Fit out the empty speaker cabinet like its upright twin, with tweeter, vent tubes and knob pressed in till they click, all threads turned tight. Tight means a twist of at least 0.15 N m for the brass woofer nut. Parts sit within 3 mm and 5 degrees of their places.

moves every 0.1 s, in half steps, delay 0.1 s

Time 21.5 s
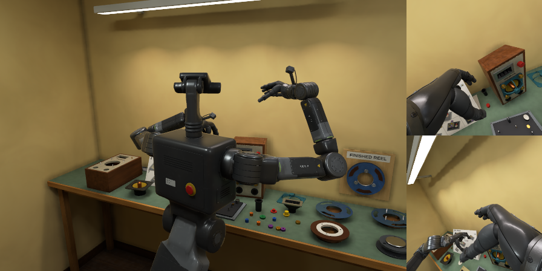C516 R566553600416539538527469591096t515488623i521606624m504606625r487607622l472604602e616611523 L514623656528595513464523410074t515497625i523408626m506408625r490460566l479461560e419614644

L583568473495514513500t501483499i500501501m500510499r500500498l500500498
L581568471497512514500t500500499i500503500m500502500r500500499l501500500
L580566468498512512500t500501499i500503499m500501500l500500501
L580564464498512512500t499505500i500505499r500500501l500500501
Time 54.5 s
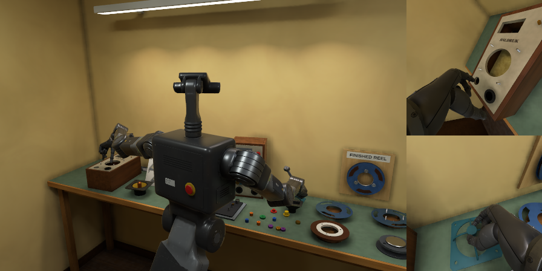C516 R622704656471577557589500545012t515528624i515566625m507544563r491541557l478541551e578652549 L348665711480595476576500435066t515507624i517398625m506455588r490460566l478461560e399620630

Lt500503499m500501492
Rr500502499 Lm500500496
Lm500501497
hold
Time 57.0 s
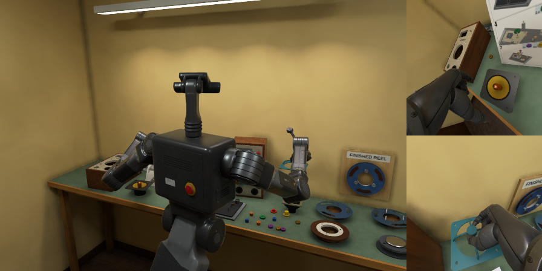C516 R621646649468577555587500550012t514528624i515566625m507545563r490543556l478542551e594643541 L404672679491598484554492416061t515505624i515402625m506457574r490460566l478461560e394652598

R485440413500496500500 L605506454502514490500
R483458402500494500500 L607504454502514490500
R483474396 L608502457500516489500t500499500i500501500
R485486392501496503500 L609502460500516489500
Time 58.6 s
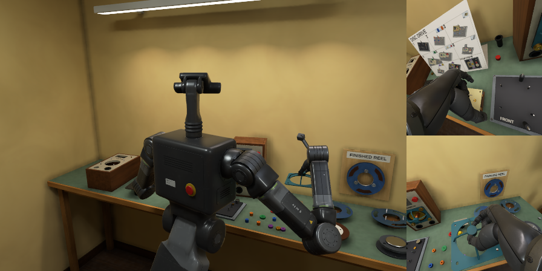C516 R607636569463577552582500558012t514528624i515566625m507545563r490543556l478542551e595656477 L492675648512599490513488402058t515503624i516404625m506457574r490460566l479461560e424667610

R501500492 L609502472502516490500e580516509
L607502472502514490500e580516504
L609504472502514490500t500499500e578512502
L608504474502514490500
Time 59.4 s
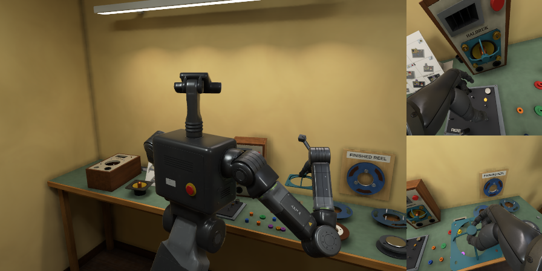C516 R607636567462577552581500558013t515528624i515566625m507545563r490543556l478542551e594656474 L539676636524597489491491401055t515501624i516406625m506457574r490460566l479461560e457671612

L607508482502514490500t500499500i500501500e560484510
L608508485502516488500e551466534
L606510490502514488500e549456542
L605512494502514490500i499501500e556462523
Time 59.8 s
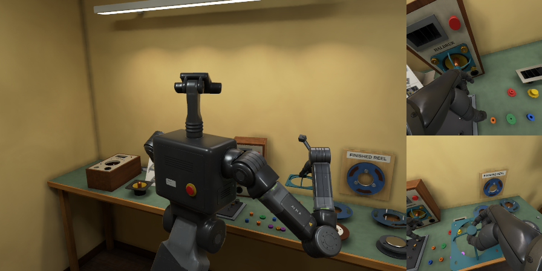C516 R607636567462576552581500558013t515528624i515566625m507545563r490543556l478542551e594656474 L563678633529595488479494402054t515500624i516406625m506457574r490460566l479461560e471668614

L605512494500514489500e563474498
L607514493500514489500t500499500e565480486
L608514496502514488500e568476483
L601514497502512488500
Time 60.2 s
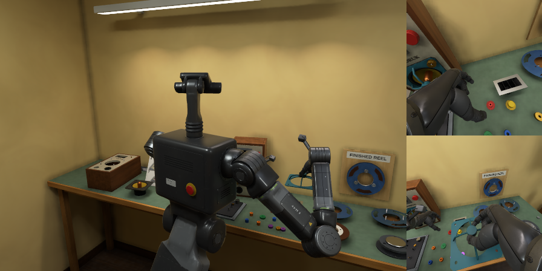C516 R607636567462577552581500558013t515528624i515566625m507545563r490543556l478542551e594656474 L587682631533593485469496405053t515500624i515407625m506457574r490460566l479461560e485661616

L592510498502512490500e562464489
L575510498501510492500e551458502
L553506501502506494500e536462507
L525502501e518478504
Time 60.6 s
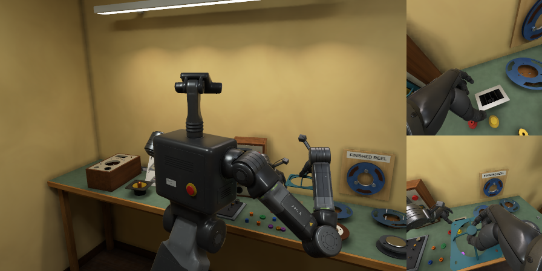C516 R608636567462577552581500558013t515528624i515566625m507545563r490543556l478542551e594656474 L606684630537591484461500408052t515499624i515407625m506457574r490460566l479461560e498653614

hold
L496498500499500497500
R496496499
hold
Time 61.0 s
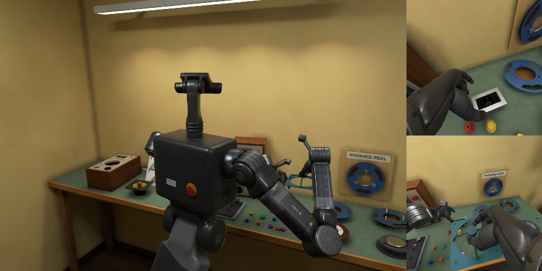C516 R607636567462577552581500558013t515528624i515566625m507545563r490543556l478542551e594656474 L608684630539591484460500408052t515499624i515407625m506457574r490460566l479461560e500651615

hold
hold
R496496500
R493496502
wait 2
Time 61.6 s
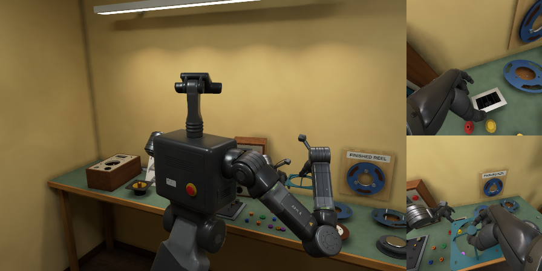C516 R607636567462577552581500558013t515528624i515566625m507545563r490543556l478542551e594656474 L608684630539591484460500408052t515499624i515407625m506457574r490460566l479461560e500651615

hold
L505516493500502500500e507494498
L514536486e512490496
L517544483e517488496
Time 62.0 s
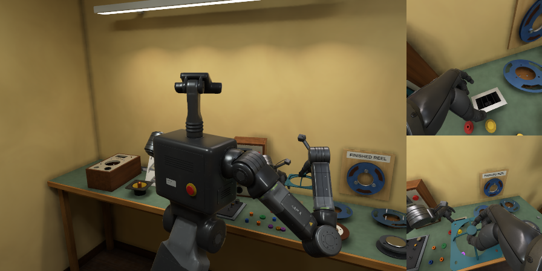C516 R607636567462577552581500558013t515528624i515566625m507545563r490543556l478542551e594656474 L609687630538591483460500408052t515499624i515407625m506457574r490460566l479461560e501650614

L516542485e517486494
L512536490e517484494
L511528493e517484496
L508520495e515488495
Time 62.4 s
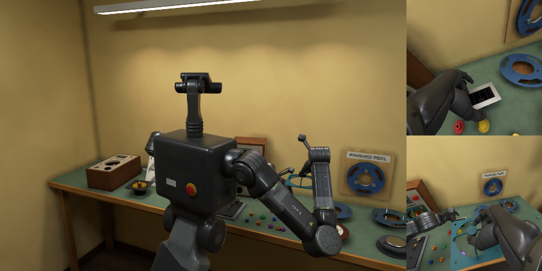C516 R607636567462576552581500558013t515528624i515566625m507545563r490543556l478542551e594656474 L612695627538591483460500408052t515499624i515407625m506457574r490460566l479461560e504647613

L504516495e510492495
L501506498
L498500499500502500500
hold
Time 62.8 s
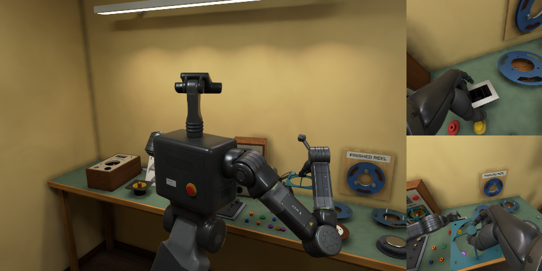C516 R607636567462576552581500558013t515528624i515566625m507545563r490543556l478542551e594656474 L614699626538591483460500408052t515499624i515407625m506457574r490460566l479461560e506646613

L497498501t499496500i500503500
Lt499491500i500509500
Lt500487500i500513500
Lt500488500i500513500
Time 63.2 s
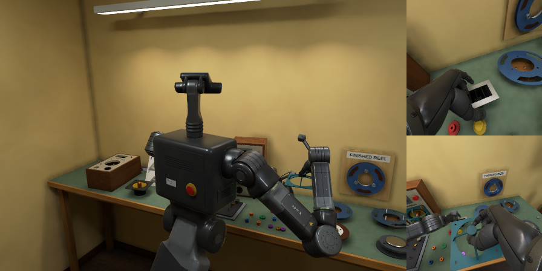C516 R607636567462577552581500558013t515528624i515566625m507545563r490543556l478542551e594656474 L614699626538591483459500409047t515496624i515411625m506457574r490460566l479461560e506646613

Lt501500500i500503500
Lt501495500i501505500m500500499l500500499
Lt501487499i502513499m500500497r500500497l501500497
Lt501479497i502519497
Lm500500497r500500497
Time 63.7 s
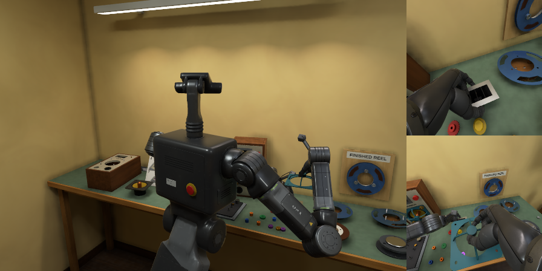C516 R607636567462576552581500558013t515528624i515566625m507545563r490543556l478542551e594656474 L614699626538591483459500409035t515488624i515420625m506457573r490460565l479461559e506646613

Lt501478497i501521497m500500497r500500497l501500497
Lm500500497
Lm500500497r500500497
Lm500500497r500500497l500500498
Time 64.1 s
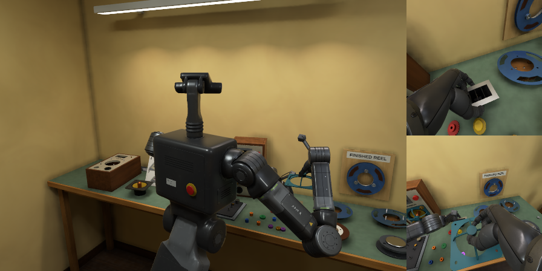C516 R607636567462576552581500558013t515528624i515566625m507545563r490543556l478542551e594656474 L614699626538591483459500409034t515488624i514420625m506456569r490460561l479461555e506646613

L497494501
L497474501m500500497r500499498l500499498e500486513
L496450499e498472529
L485428494501504498500e486460550
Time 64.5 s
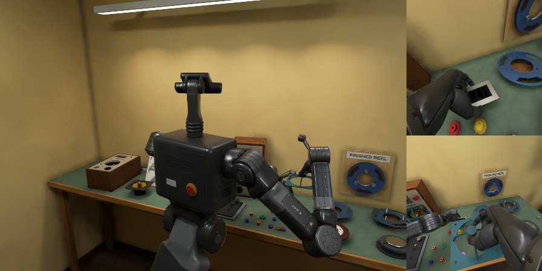C516 R607636567462576552581500558013t515528624i515566625m507545563r490543556l478542551e594656474 L614696626538591483459500409034t515487624i514420626m506456565r491460558l479460553e506645614

L468420488500508500500i503521496m500499498r499499499l500499499e472464558
Rt502512497i501490498 L449414481500512500500e459472559
L436420472498514499500e449482556
L419438465498514499500r500499499l500499499e438492552
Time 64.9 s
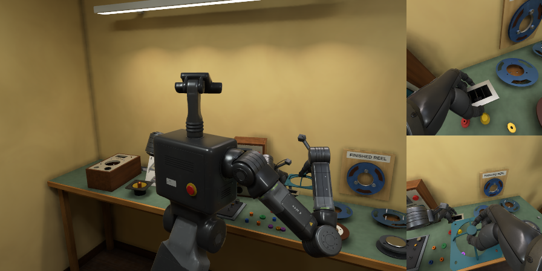C516 R607636567462576552581500558012t515528624i515566625m507545563r490543556l478542551e594656474 L607680623538591481454501411035t515488624i515420625m506456563r490459557l479459552e500638625

L407458459499516502500e431506542
L403462457499516502500e430514534
L408454459500516500500r500498499e438506530
L425438468500516500500e453486529
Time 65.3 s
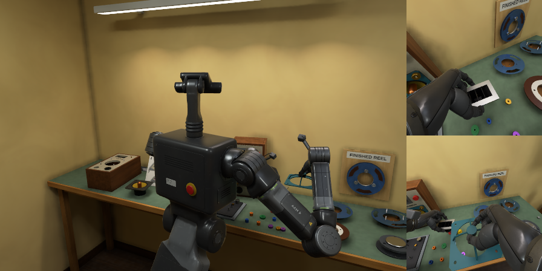C516 R607636567462576552581500558012t515529624i515567625m507545563r490543556l478542551e594656474 L588671615535591477445500417035t515488624i515420625m506455563r490458556l478458551e486638635

L441424476498514499500e468472529
Rt500510497i502489497 L459430483497510501500
L471448487499508502500
L485470494
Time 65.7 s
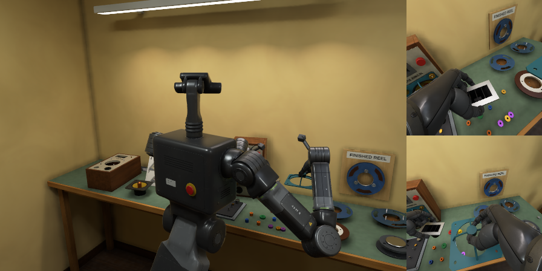C516 R607636567462576552581500558012t515528624i515566625m507545563r490543556l478542551e594656474 L577658609533591474438500422035t515488624i515421625m506455563r490457556l478458551e478634640

L494488500
hold
hold
B500501501
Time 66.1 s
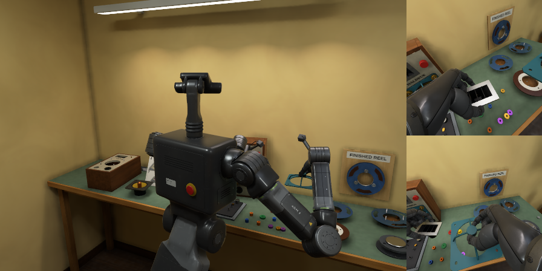C516 R607636567462576552581500558012t515528624i515566625m507545563r490543556l478542551e594656474 L576656609532591473437500423035t515488624i515420625m506455563r490457556l478458551e478633641

B501506502
B501513505
B502520508
B502526511
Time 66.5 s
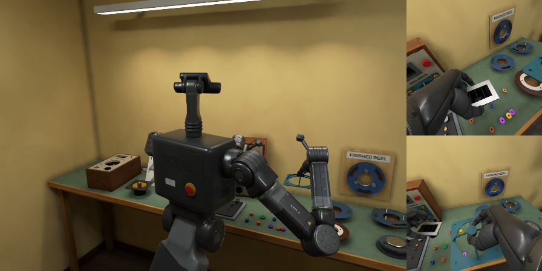C516 R604636571461576552581500559012t515528624i515566625m507545563r490543556l478542551e591656479 L572656613532591474438500422035t515488624i515420625m506455563r490457556l478458551e472633644

B503532513
B503538515
B504544518
R497498501 B504549520
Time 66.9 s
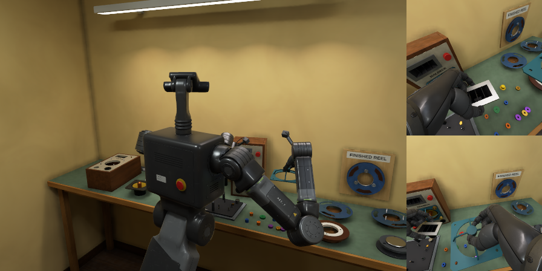C516 R592636585460576550578500562012t515528624i515566625m507545563r490543556l478542551e585656490 L559656626533591475441500420035t515488624i515420625m506455563r490457556l478458551e461633651

B504553522
B505559524
B505562525
B505566527
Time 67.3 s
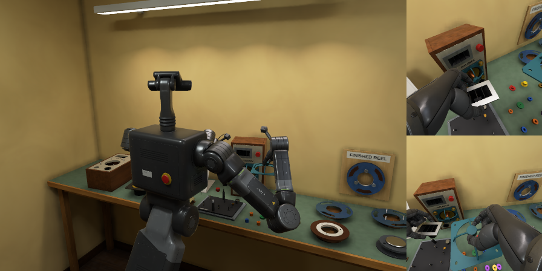C516 R571636608456576547574500567012t515528624i515566625m507545563r490543556l478542551e572656511 L536656646535591477446500416035t515488624i515420625m506455563r490457556l478458551e437633664

B505569528
B505571529
B505573529
B505572529
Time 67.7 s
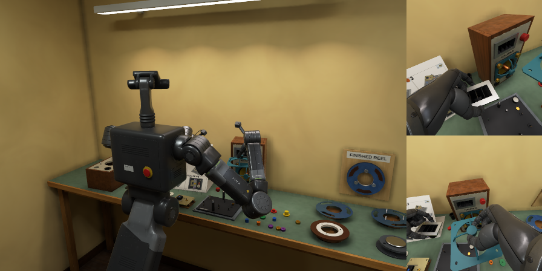C516 R543636634453576544568500573012t515528624i515566625m507545563r490543556l478542551e551656537 L504656669537591480453500412035t515488624i515420625m506455563r490457556l478458551e405633679

B506572530
B506573530
B505572529
B505571529
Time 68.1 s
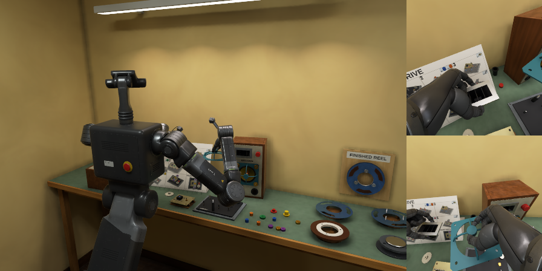C516 R507636662448576539561501580012t515528624i515566625m507545563r490543556l478542551e522656569 L465656693539591484462500407035t515488624i515420625m506455563r490457556l478458551e362633695

B505569528
B505565527
B505563525
B505558524
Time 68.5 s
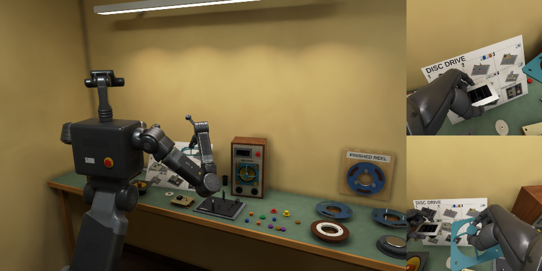C516 R479636680446577535555500584012t515528624i515566625m507545563r490543556l478542551e504656586 L435656708540591487469500405035t515488624i515420625m506455563r490457556l478458551e336633701

B504554522
B504550520
B503543517
B503537515
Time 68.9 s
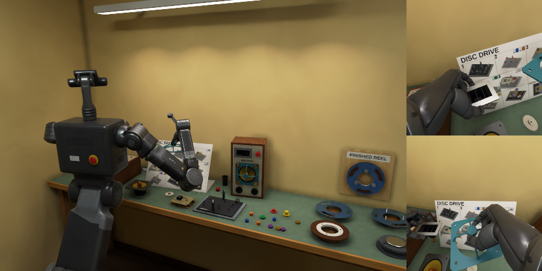C516 R450636696444577531549500587012t515528624i515566625m507545563r490543556l478542551e479656606 L404656721541591490476500403035t515488624i515420625m506455563r490457556l478458551e302633707

Lt503478497 B503532514
B503526511
B502520508
B501513505
